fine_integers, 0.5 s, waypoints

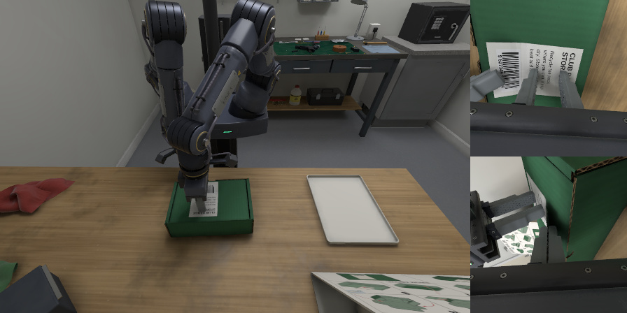R 488 7 945, 79 51 -34, -37 -3 -93, 0. L 559 17 944, 1 0 -100, 100 9 1, 29. Base. Camera 916 135 1422, -76 -5 -65, -4 100 -2
48804,722,94548,-16248,10801,-5442,9,55904,1660,94392,21201,23112,49,2851,0,0,0

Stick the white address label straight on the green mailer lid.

48706,680,95308,-16254,10807,-5435,1666,55864,1698,93923,21221,23136,27,2853,-4,9,-1
